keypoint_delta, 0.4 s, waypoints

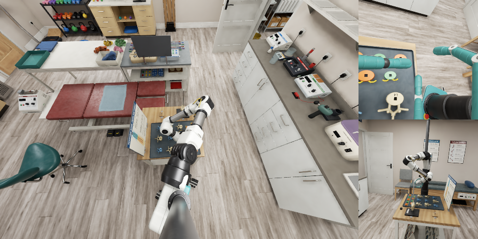R 96 1050 303, 71 65 -27, -37 2 -93, 50, tips 0 -18 168, 33 19 199, -33 19 200. Base. Head -69 61. Camera 2031, 0 88 47, 100 0 0

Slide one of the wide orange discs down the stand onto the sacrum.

R457523590429557468398548497t500500500i500500501m500500500 B500500500
